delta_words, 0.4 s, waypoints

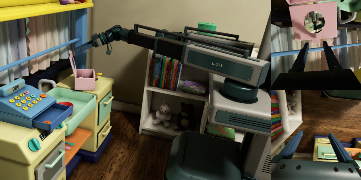R 181 512 1434, 0 100 0, -27 0 -96, 80. L -281 380 1340, -88 44 -17, 19 0 -98, 42. Camera 590, 4 40 92, 100 -10 0

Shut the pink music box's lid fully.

R right 0 tipaway 0 L left 27 down 3 near 5 tipright 1
